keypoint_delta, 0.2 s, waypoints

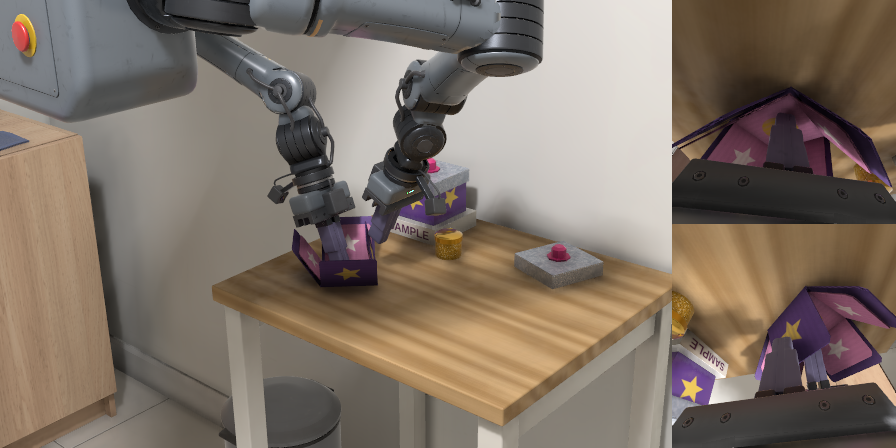R 46 635 1518, -30 91 30, -71 0 -70, 0. L -20 689 1534, 26 93 -27, 72 0 70, 0. Base. Camera 708, -1 38 93, 100 4 0

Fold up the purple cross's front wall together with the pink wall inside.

R518478496506502499500502493 L498507500499500500499500500 B500500500
